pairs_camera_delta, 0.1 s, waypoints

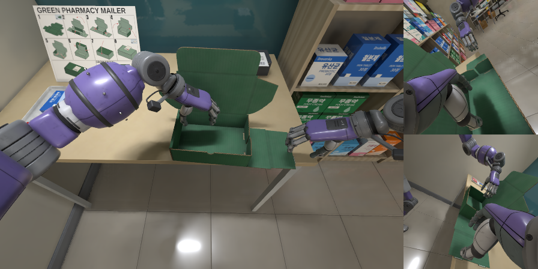R 296 48 522, -12 56 82, -96 -29 6, 52, tips 15 13 125, 21 80 125, 4 80 126, -13 81 122. L -10 -40 561, 0 54 84, -99 9 -6, 68, tips 15 -5 124, 21 -88 125, 4 -88 125, -13 -88 122. Base. Head 0 54. Camera 544, 0 -59 -81

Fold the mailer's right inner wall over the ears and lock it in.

R: position x=+0 y=+1 z=+1 grip=+1 thumb thumb_x=+0 thumb_y=+0 thumb_z=+0 middle middle_x=+0 middle_y=+1 middle_z=+0 ring ring_x=+1 ring_y=+0 ring_z=+0 | L: position x=+0 y=+1 z=+2 rotation rx=+0.7 ry=+0.1 rz=+0.0 grip=+1 thumb thumb_x=+0 thumb_y=+0 thumb_z=+0 index index_x=+0 index_y=+0 index_z=+0 middle middle_x=+0 middle_y=+0 middle_z=+0 ring ring_x=+0 ring_y=+0 ring_z=+0 | base forward=+0 left=-1 turn_left=+0.0 | head pan=+0.1 tilt=+0.0
